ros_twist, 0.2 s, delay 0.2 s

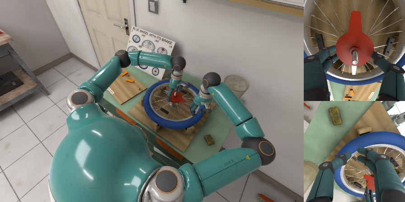R 490 -124 155, -1 0 -100, -77 64 1, 13, tips 0 -16 146, 12 15 147, -12 14 147. L 520 58 133, 1 -1 -100, -100 -6 -1, 78, tips 0 49 145, 12 -49 147, -12 -44 147. Base. Camera -11 -248 820, 46 42 -78, 68 -74 0

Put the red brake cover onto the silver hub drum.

right_twist: {linear: {x: 0.000, y: 0.000, z: 0.000}, angular: {x: 0.00, y: 0.00, z: 0.00}}
right_gripper: {position: 0.013}
right_thumb: {thumb_x: 0.000, thumb_y: 0.000, thumb_z: 0.000}
right_index: {index_x: 0.000, index_y: 0.000, index_z: 0.000}
right_middle: {middle_x: 0.000, middle_y: 0.000, middle_z: 0.000}
left_twist: {linear: {x: -0.004, y: 0.003, z: 0.001}, angular: {x: 0.00, y: 0.00, z: 0.00}}
left_gripper: {position: 0.065}
left_thumb: {thumb_x: 0.000, thumb_y: 0.100, thumb_z: 0.005}
left_index: {index_x: 0.000, index_y: -0.085, index_z: 0.005}
left_middle: {middle_x: 0.000, middle_y: -0.065, middle_z: 0.005}
cmd_vel: {linear: {x: 0.000, y: 0.000}, angular: {z: 0.00}}
